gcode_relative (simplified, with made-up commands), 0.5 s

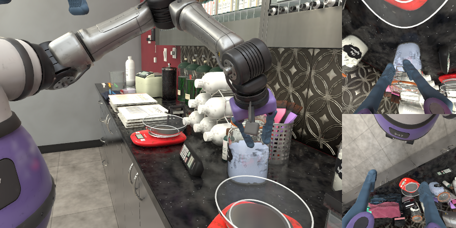R 306 37 406, 0 0 -100, 0 100 0, 100. L 537 395 143, 11 49 -87, -90 -31 -29, 20. Camera 596 -212 354, -41 88 -26, 91 42 1

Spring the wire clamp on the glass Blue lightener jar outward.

T2 G91 G1 X4.0 Y-11.7 Z-10.0 A0.2 B-0.2 C0.4 S49.9
